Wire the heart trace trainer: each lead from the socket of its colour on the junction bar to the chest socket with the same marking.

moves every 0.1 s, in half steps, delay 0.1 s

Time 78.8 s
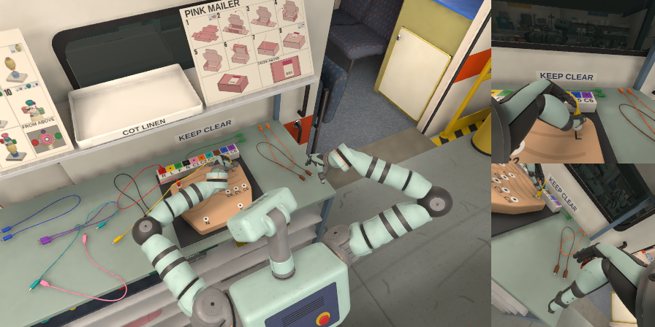C550 R567741435500600500457500590081t513490603i518589604m503590605e641703374 L486753461555564554566507425010t514476604i513443606m505463556e424727368

Lm500500502
Lm500500502
Lt500494500i501506500m500501503
hold
Li501506500
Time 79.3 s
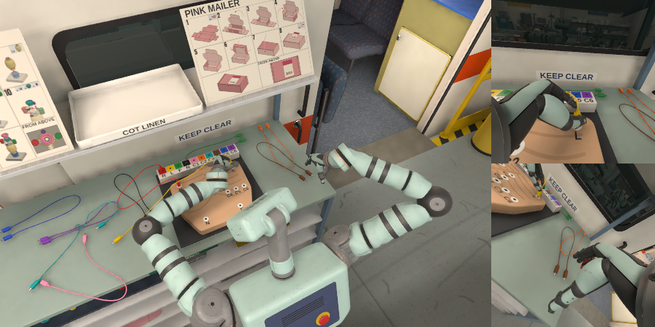C550 R567741435500600500457500590081t513490603i518589604m503590605e641703374 L486753461555564554566507425010t513476605i512445606m506463560e424727368

Lt500494500i501506500
Li500506500
Lt499495500i500506500
Lt499494499i500505499
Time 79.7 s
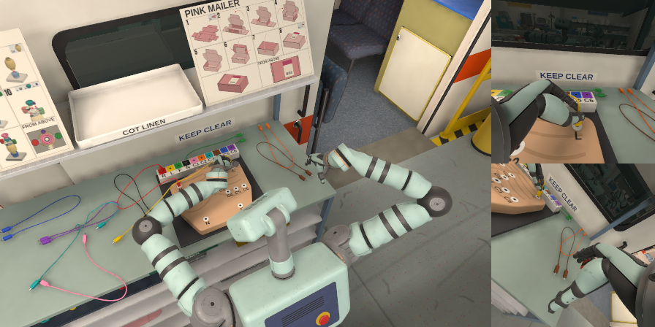C550 R567741435500600500457500590081t513490603i518589604m503590605e641703374 L486753461555564554566507425000t513469605i513453606m506464562e424727368

Lt500494498i501507498
Lt501484494i503517493m500500498
Lt503477490i505524489m500500497
Lt503475489i505525488
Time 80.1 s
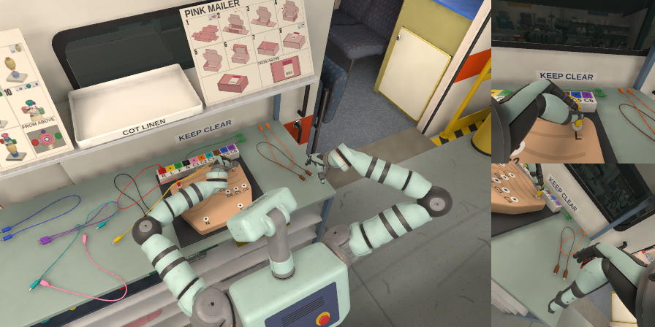C550 R567741435500600500457500590081t513490603i518589604m503590605e641703374 L486753461555564554566507425000t513467605i514454606m506464562e424727368

Li504525487m500500497
Lm500500497
Lt503476489
Lm500500497
hold
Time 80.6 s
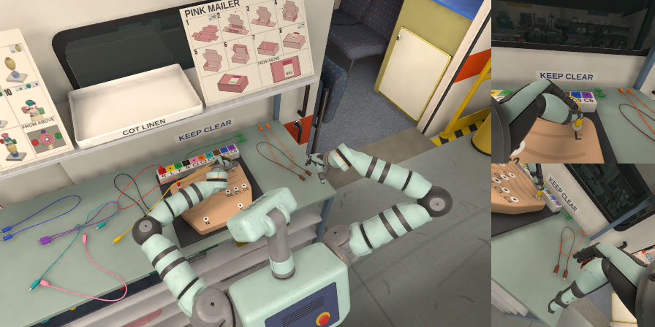C550 R567741435500600500457500590081t513490603i518589604m503590605e641703374 L486753461555564554566507425000t513467605i514455606m506464556e424727368

hold
L498500499t503477489i505524488m500499498
hold
L498502499
L499506497
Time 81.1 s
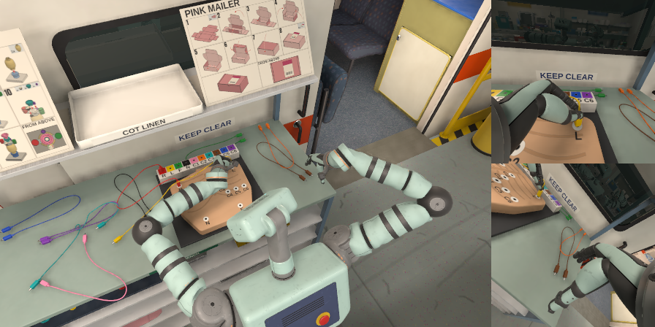C550 R567741435500600500457500590081t513490603i518589604m503590605e641703374 L486753461555564554566507425000t513467605i514455606m506463554e424727368

L499508497
L499510497
L500512500
L501510498t501479491i504522490m500499499
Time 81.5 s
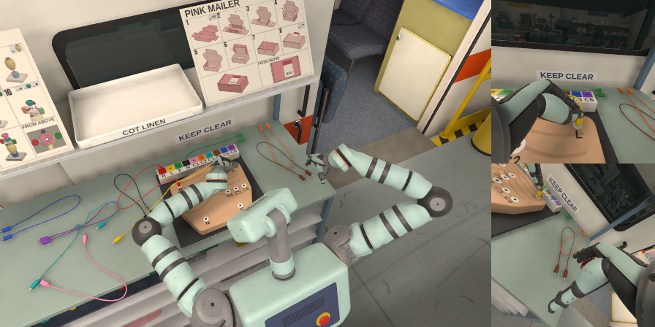C550 R567741435500600500457500590081t513490603i518589604m503590605e641703374 L486754461555564554566507425000t515466604i514456606m506463553e424728368

L504508498t499485494i503516493
Lt498490497i502510496m500500501
L504506501t497493497i501508497m500501503
L502506501
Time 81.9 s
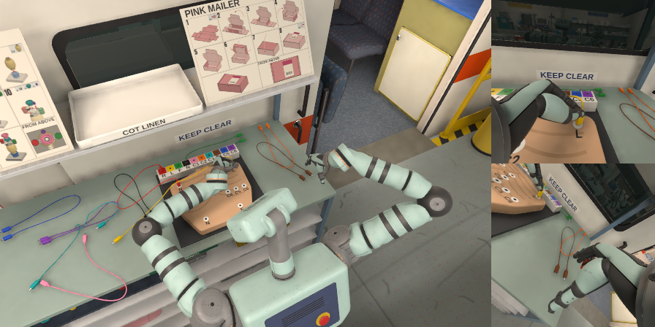C550 R567741435500600500457500590081t513490603i518589604m503590605e640703374 L486754461555564554566507425000t516466605i514456606m506462554e424728368

L499506502m500501504
L498506499
L498508496
L499506497
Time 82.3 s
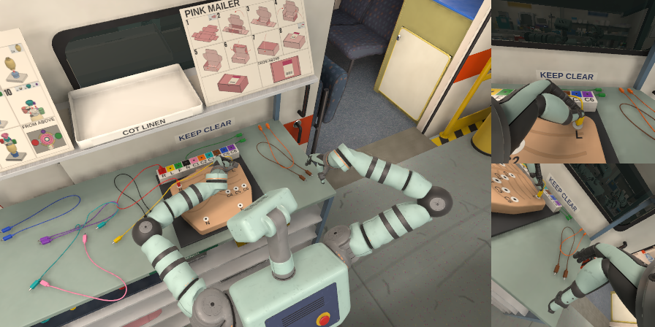C550 R567741435500600500457500590081t513490603i518589604m503590605e641703374 L486754461555563554566507425000t516466604i514456605m506463557e424728368

L503506499
hold
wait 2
L503504499
L503502499
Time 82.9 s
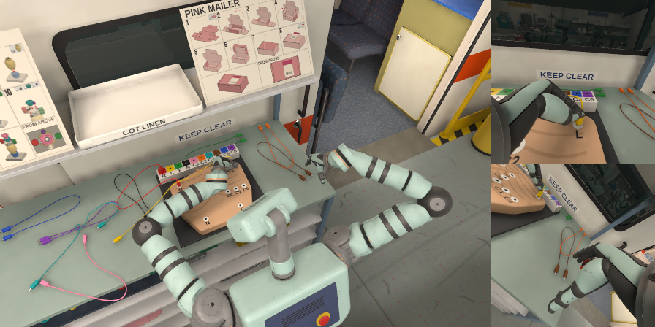C550 R567741435500600500457500590081t513490603i518589604m503590605e641703374 L486754461555563554566507425000t516466604i514456605m506463558e424728368

hold
hold
L501502498
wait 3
L502504501
L503506499
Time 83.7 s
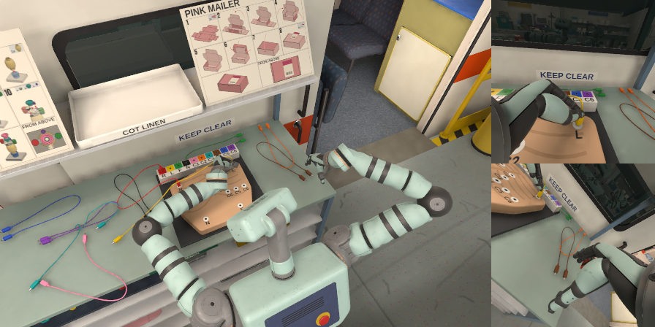C550 R567741435500600500457500590081t513490603i518589604m503590605e641703374 L486754461555564554566507425000t515466604i514456605m506463558e424728368

L501508498
L501510498
L501514498
L503516499
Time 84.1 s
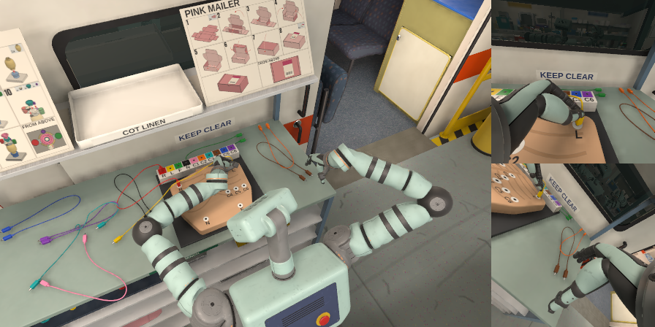C550 R567741435500600500457500590081t513490603i518589604m503590605e641703374 L486754461555563554566508425000t516466604i514456606m506463558e424728368

L503518499
L503518499
hold
hold
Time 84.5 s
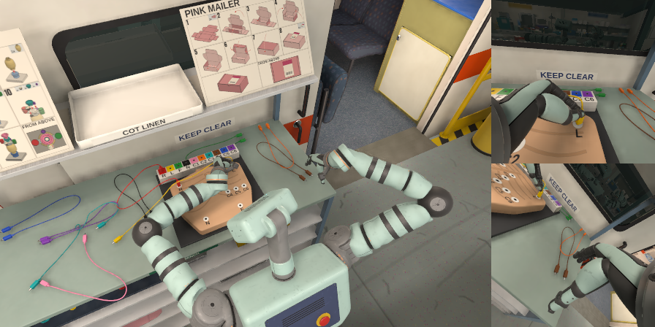C550 R567741435500600500457500590081t513490603i518589604m503590605e640703375 L486754461555563555566508425000t516466604i514456606m506463558e424729368

L505516503
L502516504t498490497i502509496
hold
L503514499i501510496m500500499
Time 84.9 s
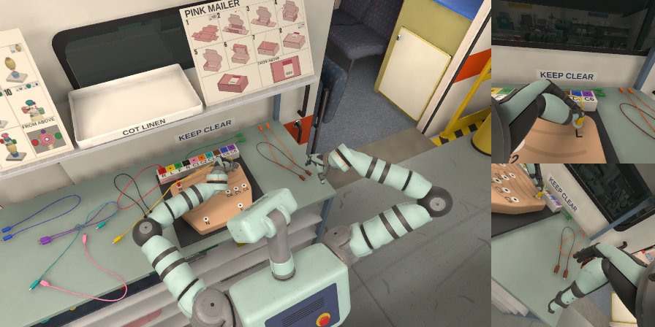C550 R567741435500600500457500590081t513490603i518589604m503590605e640703375 L486755461555563555566508425000t516466604i514456606m506463558e424729368

L502512497t497489496i501512495
L503512499
L506510502t498487495i502515494m500500499
hold
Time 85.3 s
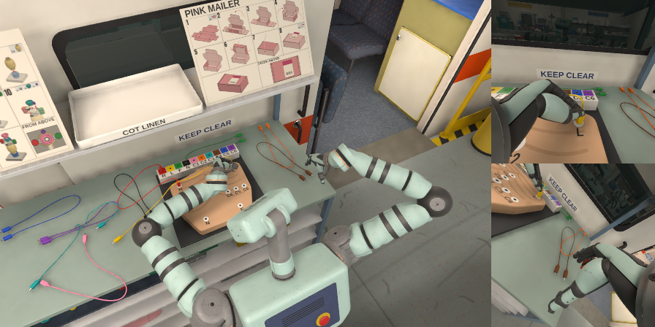C550 R567741435500600500457500590081t513490603i518589604m503590605e640703375 L485755461555563554566507425000t517465604i516455606m506463557e423729368

Lt497485494i501517493m500499499
hold
Lt498483493i503518492m500499498
Lt498483493m500500499
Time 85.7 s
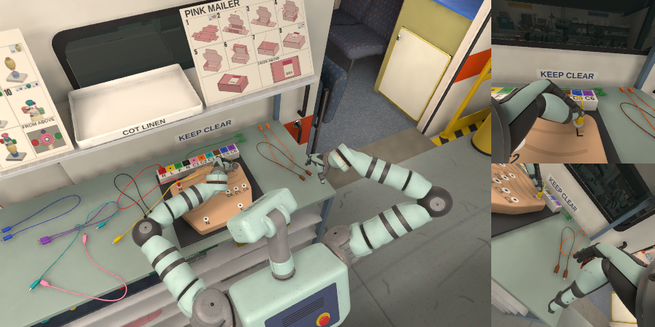C550 R567741435500600500457500590081t513490603i518589604m503590605e640703374 L485755461555563555566507425000t517465604i515456606m506463556e424729368

L504502501t497490496i501511495m500501501
L504496501t496504499i499496499m500501504
L504494501t496514500i498486500m500501507
L504494498t497516500i498484500m500500505
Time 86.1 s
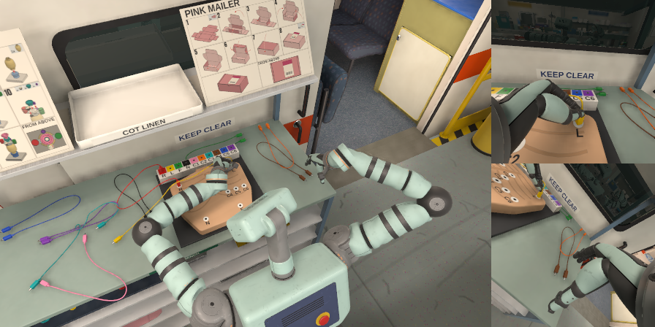C550 R567741435500600500457500590081t513490603i518589604m503590605e640703374 L486755461555564554566507425000t515467604i514455605m506463557e424729368

L495490489t497516500i498484499m500500504
L483480479t499507500i499491499e485488483
L469458467t499502500e475472466
L459438460t500499500e471464457
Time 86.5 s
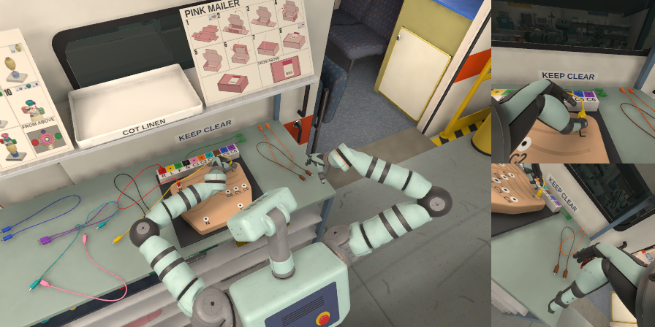C550 R567741435500600500457500590081t513490603i518589604m503590605e641703374 L484752459555564554566507425018t512482604i513439604m506464562e422727366

L459426460i500502501e474462453
L462424463i500503501
L476428472
L485438483
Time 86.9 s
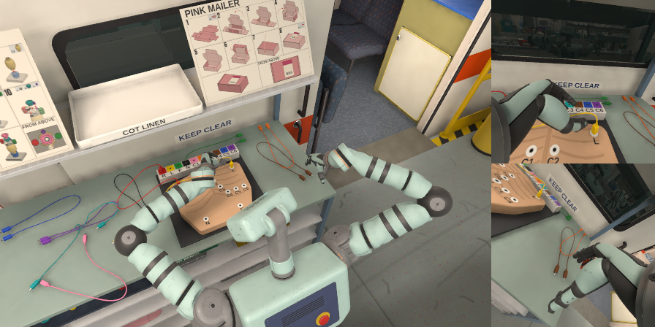C550 R567741435500600500457500590081t513490603i518589604m503590605e641703374 L475736451555564554566507425017t512481604i512439605m506464562e416718356

L491456492
L496474495
L498486496
L499494497
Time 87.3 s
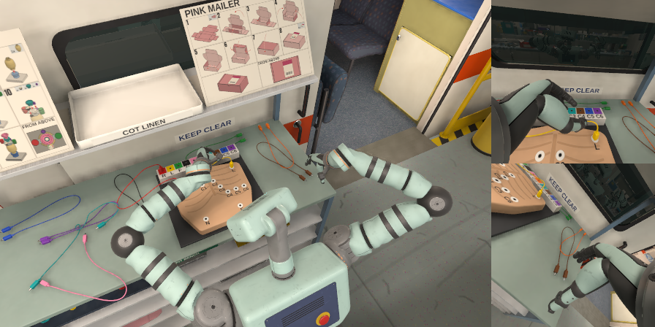C550 R567741435500600500457500590081t513490603i518589604m503590605e641703374 L474728449555564554566507425016t512481604i513440605m506464562e416714353

hold
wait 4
L501498498
hold
L499498497
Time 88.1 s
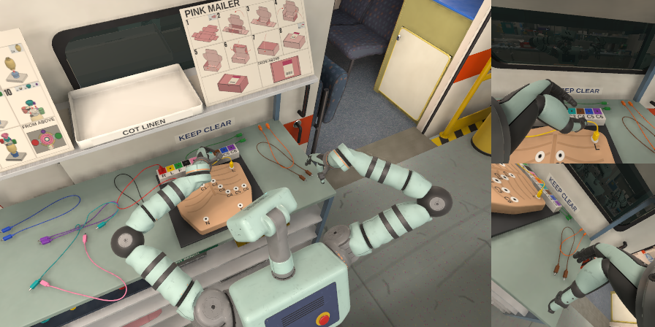C550 R567741435500600500457500590081t513490603i518589604m503590605e641703374 L474728449555564554566507425016t512481604i513440605m506464562e416714353

hold
hold
B504499500
B515497500
B529494500
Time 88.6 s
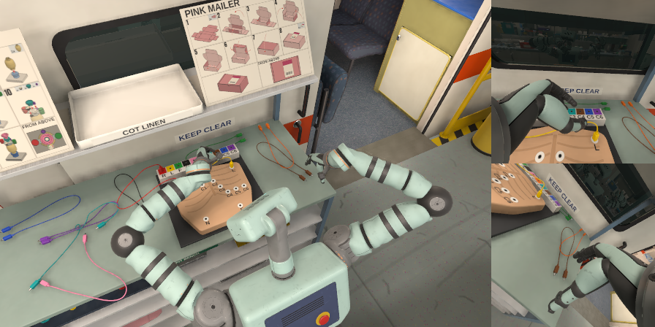C550 R567741436500600500457500590081t513490603i518589604m503590605e640703375 L474728450555564554566507425016t512481604i513440605m506464562e416714353

B540491500
B543491500
B538492500
B527494500
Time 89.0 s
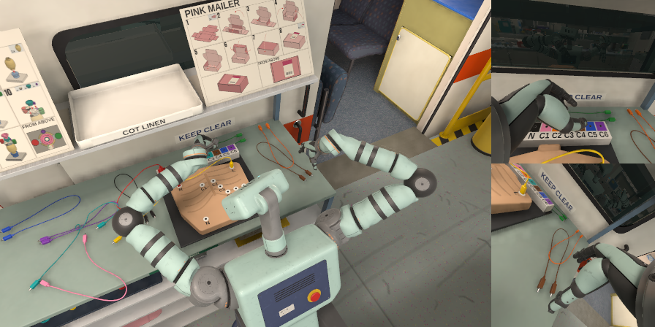C550 R562742457500600499457501590081t513490603i518589604m503590605e636703394 L469730471555564553566506425016t512481604i513440605m506464562e411714373

B512497500
hold
hold
hold
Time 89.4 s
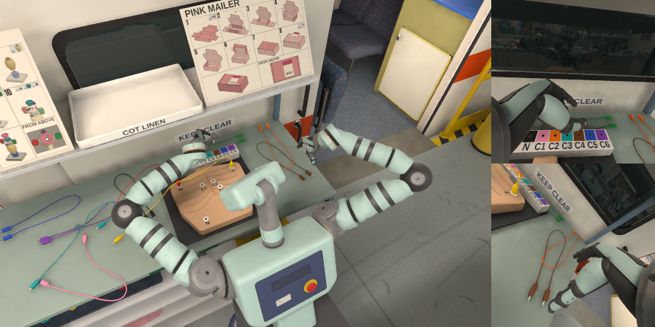C550 R562741458500600500457500590081t513490603i518589604m503590605e635703396 L469728471555564554566507425016t512481604i513440605m506464562e411714375

hold
hold
hold
hold
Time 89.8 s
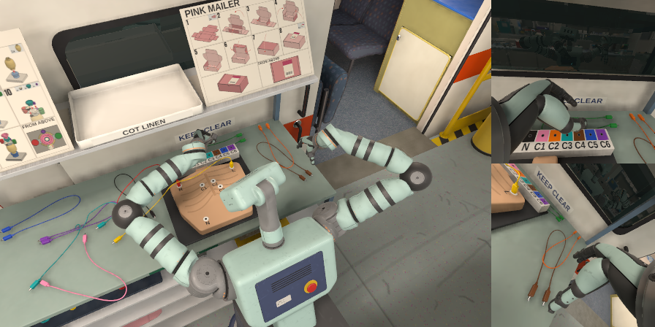C550 R562742459500600500457500590081t513490603i518589604m503590605e635703397 L468729472555564554566507425016t512481604i513440605m506464562e411714376

hold
hold
L488504492496496509500
L473508482488492521500
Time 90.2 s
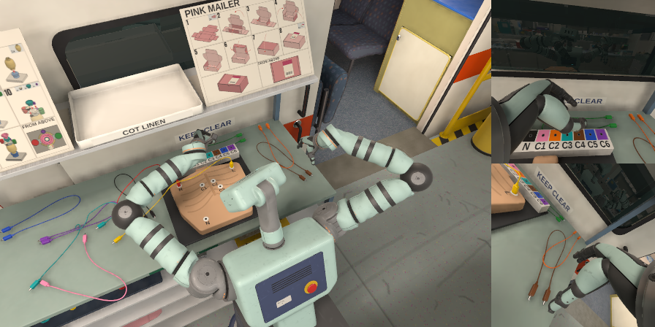C550 R562741458500600500457500590081t513490603i518589604m503590605e635703397 L468729472554565554566507425016t512481604i513440605m506464562e411714375

L453514466482486534500
L434520451476482542500
L419524438473482544500
L413526429471484543500
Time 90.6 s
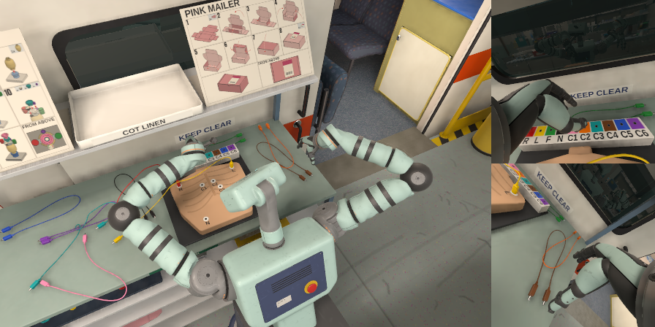C550 R562741458500600500457500590081t513490603i518589604m503590605e635703397 L456734464529583548571515431016t512481604i513440605m506464562e411710371

L410524422470486540500
L408524419468486536500
L409524417468488534500
L410522415469490532500e482498444
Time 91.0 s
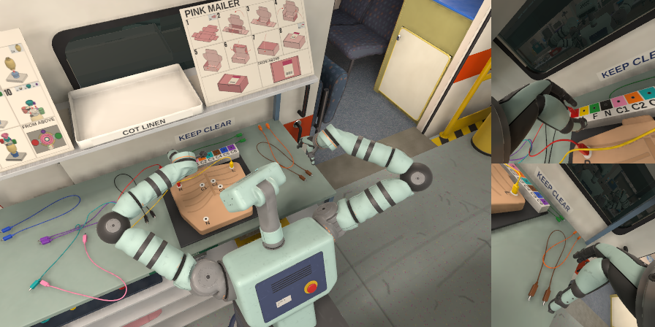C550 R562741458500600500457500590081t513490603i518589604m503590605e635703397 L435740447499596529573521434016t512481604i513440605m506464562e406707361

L411520414467490531500
L412520412467492528500
L415522411463492526500
L416520410460492526500
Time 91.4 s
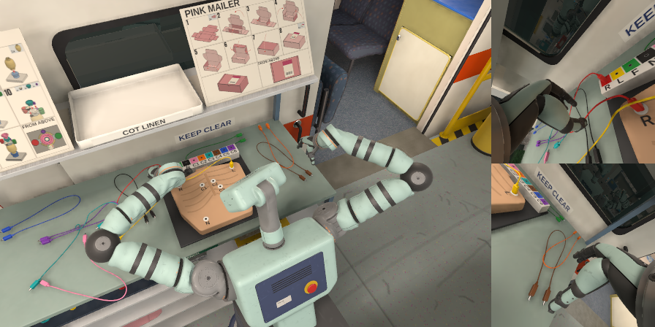C550 R562741458500600500457500590081t513490603i518589604m503590605e635703397 L415745427477597506572521434016t512481604i513440605m506464562e402708347

L417516408458494527500
L419516409456494526500
L427524412452496525500
L435536418448496523500
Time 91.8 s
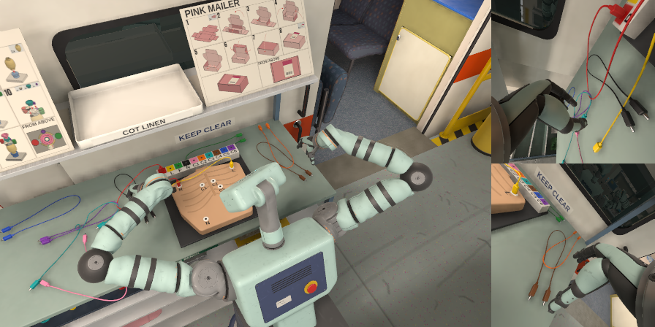C550 R562741458500600500457500590081t513490603i518589604m503590605e635703397 L397750407460588475572513432016t512481604i513440605m506464562e399713335

L448552434456498519500
L463560451467500514500
L480546469478500507500
L491526482489498505500
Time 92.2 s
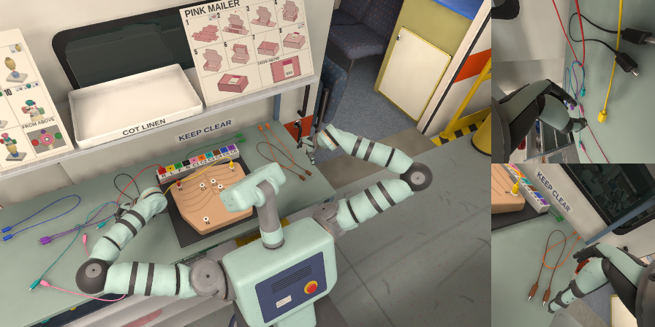C550 R562741458500600500457500590081t513490603i518589604m503590605e635703397 L387761393450571451571501430016t512481604i513440605m506464562e398718329

L497510491496498502500
hold
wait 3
L503496499
hold
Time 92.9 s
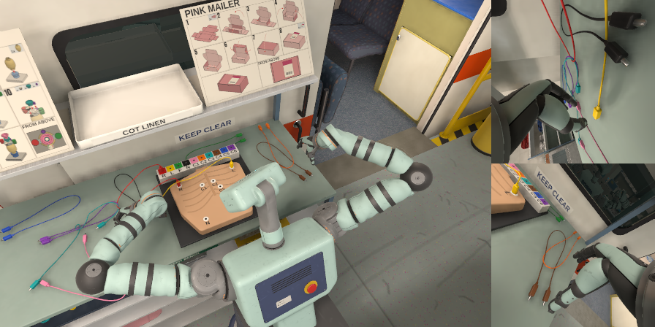C550 R562741458500600500457500590081t513490603i518589604m503590605e635703397 L386763392450569448572500430016t512481604i513440605m506464562e397719329

L503496499
hold
hold
L492528490
L483554482500502500500
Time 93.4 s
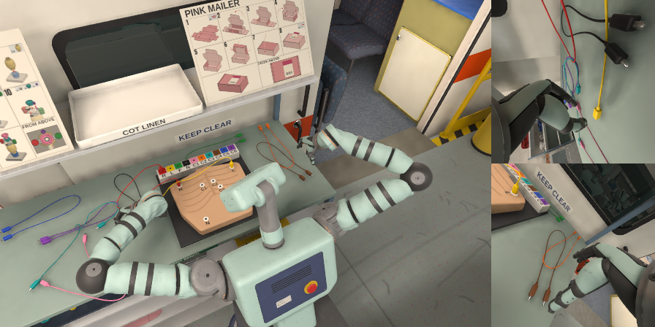C550 R562741458500600500457500590081t513490603i518589604m503590605e635703397 L386763392450569448572500430016t512481604i513440605m506464562e397718330

L485548483
L492528487
L497510493
hold
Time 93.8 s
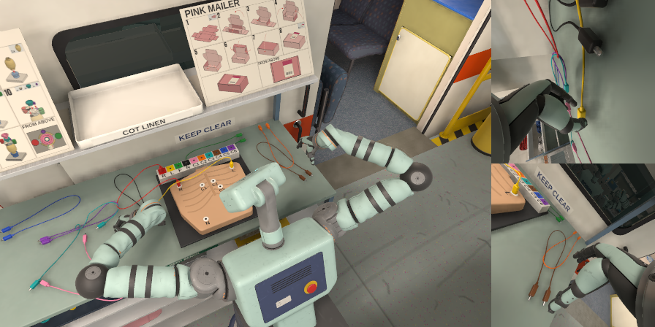C550 R562741458500600500457500590081t513490603i518589604m503590605e635703397 L383773389449569449571500430016t512481604i513440605m506464562e397721327

L501498498
hold
Lt500498500i500504500
Lt500496500i500506500
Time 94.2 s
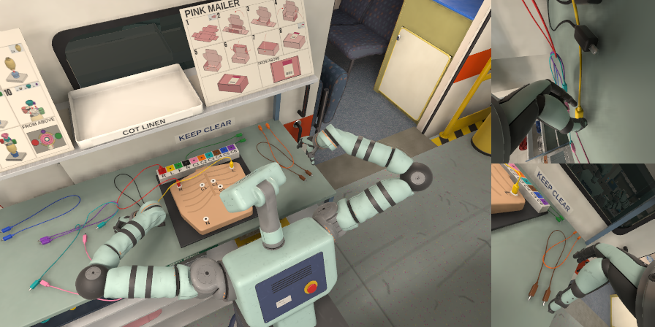C550 R562741458500600500457500590081t513490603i518589604m503590605e635703397 L383774389449569449571500430016t512481604i513440605m506464562e397722327

hold
Lt500496500i500506500
Lt500497500i501506500
Lt500497500i501506500
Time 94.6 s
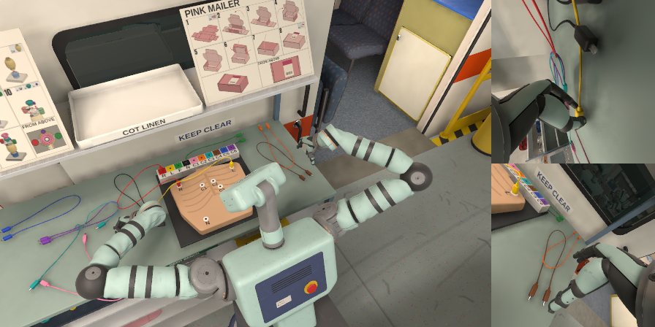C550 R562741458500600500457500590081t513490603i518589604m503590605e635703397 L383774389449569449571500430010t513477604i513446606m506464562e397722327

Lt500497501i501506500
Lt500496500i501506500
Lt500499500i500502499
Lt501492497i502510496m500500499
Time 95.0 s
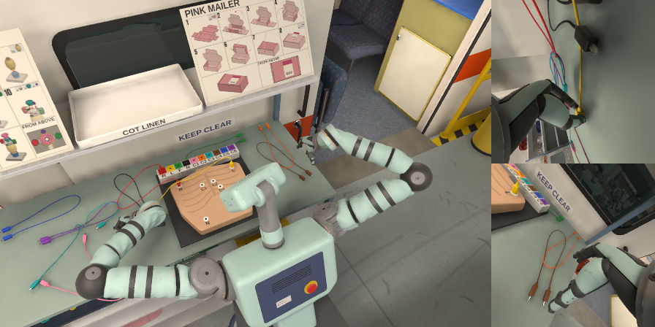C550 R562741458500600500457500590081t513490603i518589604m503590605e635703397 L383774389449569449571500430005t513475605i513452606m506464562e397722327

Lt502483494i503517492m500500497
Lt503477491i504522489
Lm500500497
Li503522489m500500497
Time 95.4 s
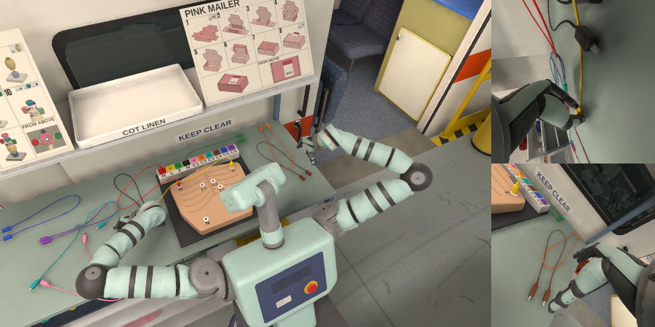C550 R562741458500600500457500590081t513490603i518589604m503590605e635703397 L383773389449569449571500430002t513473604i515454605m506464560e397722327

hold
Lm500500497
hold
L501492498503500499500
